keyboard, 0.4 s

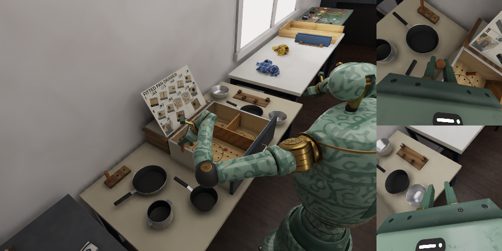R 687 820 1253, -13 68 72, 98 0 18, 26. L -101 794 852, -65 74 18, 26 0 97, 19. Base. Camera 1768, -5 63 78, 100 8 0

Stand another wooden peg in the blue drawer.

L> d85 f1 w18 e5 x19
